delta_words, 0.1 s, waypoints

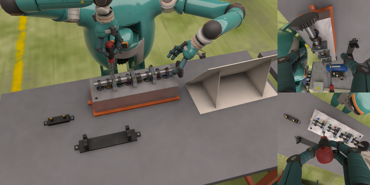R -117 646 721, 2 100 -1, 74 0 67, 19, tips 0 -19 144, 12 22 146, -12 12 144. L 139 772 770, -57 82 4, -6 0 -100, 90, tips 0 54 146, 12 -53 147, -12 -53 147. Base. Camera 991, -1 78 62, 100 1 0

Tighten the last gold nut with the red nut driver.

R left 2 cw 16 close 15t500523490i500473488m500491497 L right 0 open 1t500500500i500500501m500500501 B500500500
